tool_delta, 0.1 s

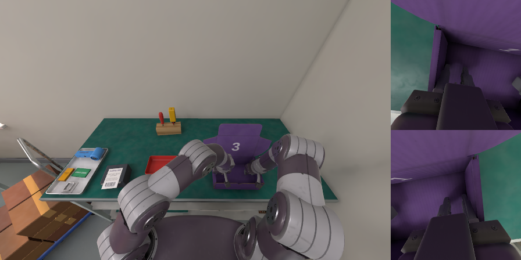R 324 737 388, 2 95 30, 100 -2 -1, 29. L 142 737 391, 1 96 29, 100 0 -1, 29. Base. Head 1 44. Camera 761, 0 70 72, 100 0 0

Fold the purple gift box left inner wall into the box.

R501449501501501500501 L501447502499500500501 B500500500
